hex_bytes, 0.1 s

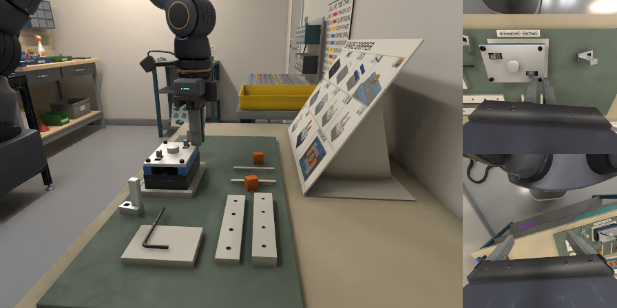R -372 -55 212, 0 100 0, 31 0 95, 110. L -70 183 572, 0 100 0, 18 0 98, 12. Base. Camera 266, 0 36 93, 100 1 0

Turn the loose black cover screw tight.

8008008008008008000008078147FF7FC80558DE3B800800800
